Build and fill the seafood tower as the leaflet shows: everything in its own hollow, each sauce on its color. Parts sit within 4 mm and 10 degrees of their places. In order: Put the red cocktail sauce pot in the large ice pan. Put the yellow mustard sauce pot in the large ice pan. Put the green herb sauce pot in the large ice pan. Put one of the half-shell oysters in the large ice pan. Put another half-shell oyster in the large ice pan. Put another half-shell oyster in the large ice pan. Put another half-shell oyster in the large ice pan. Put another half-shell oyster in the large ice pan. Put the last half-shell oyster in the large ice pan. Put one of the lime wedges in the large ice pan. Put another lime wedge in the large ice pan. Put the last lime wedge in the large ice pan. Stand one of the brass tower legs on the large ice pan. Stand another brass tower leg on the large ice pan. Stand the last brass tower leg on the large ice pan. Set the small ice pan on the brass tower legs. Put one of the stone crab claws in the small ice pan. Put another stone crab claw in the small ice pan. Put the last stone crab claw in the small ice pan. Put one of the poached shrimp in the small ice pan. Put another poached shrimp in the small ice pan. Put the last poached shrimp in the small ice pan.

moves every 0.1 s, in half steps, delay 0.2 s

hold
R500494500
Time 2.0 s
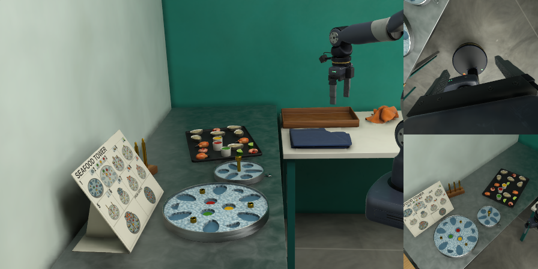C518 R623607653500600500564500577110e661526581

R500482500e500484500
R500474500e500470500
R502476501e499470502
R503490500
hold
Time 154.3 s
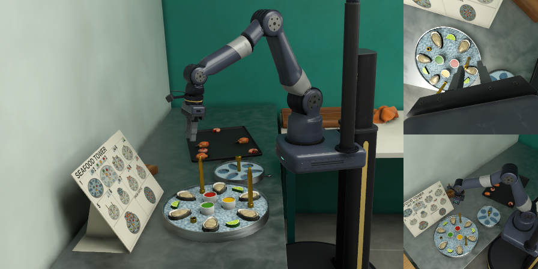C518 R476625633485599493462500593032e556534669

R392506573
R391516575498500506500
R393526572498500506500
R395530573499502507500
R396536571499502507500
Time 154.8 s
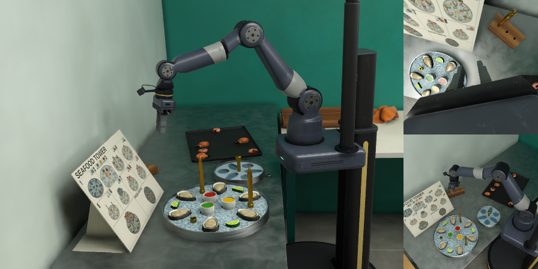C518 R447626652481598491462501592032e537546675

R397540570499500507500
R401544565498500506500
R413544559498500506500
R436540546
R462528526499500504500
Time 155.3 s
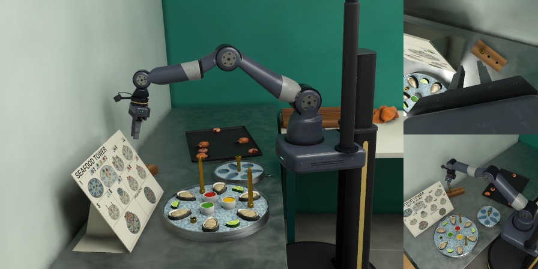C518 R420637671477597490462500593032e517570682

R484512510
hold
R500498500
hold
hold
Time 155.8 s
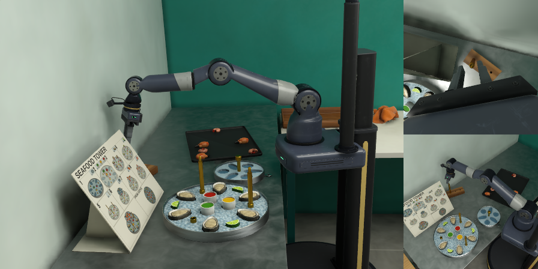C518 R414641674475596490462500593032e513578684

hold
hold
R503496500
R504496498
hold
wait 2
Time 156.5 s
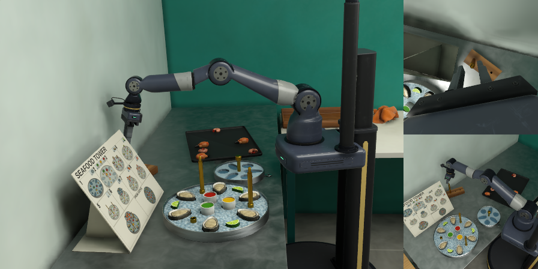C518 R415641674475596490462500593032e513578684

R502530501
R502560501
R503568500
R503556500
R503550502
R503544502
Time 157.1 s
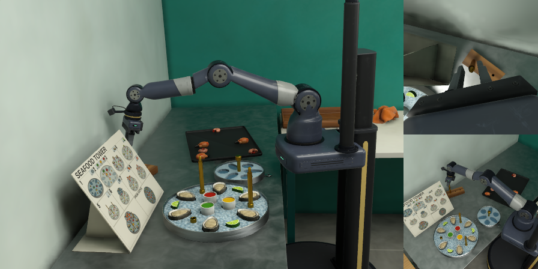C518 R415653673476596490462500593032e512581683

R502534501
R502520501500500500476
R502512501
R502506501
hold
